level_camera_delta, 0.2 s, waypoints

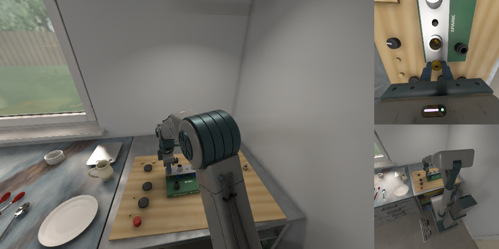R -93 535 513, 0 100 1, 23 1 -97, 25. Base. Camera 1538, 0 48 88, 100 0 0

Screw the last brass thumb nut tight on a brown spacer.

R502501500500563500490 B500500500
